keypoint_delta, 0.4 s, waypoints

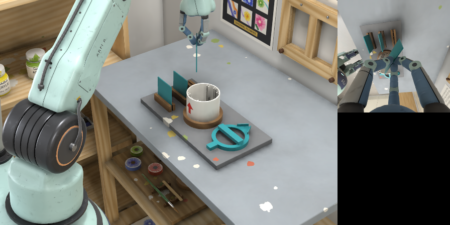R 63 736 1348, 0 100 1, 100 0 -6, 0, tips 0 -9 146, 5 4 146, -5 4 146. Base. Camera 1762, -1 59 81, 100 2 0

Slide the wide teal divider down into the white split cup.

R505496444481500527521500474t500525484i475481476m528482475 B500500500
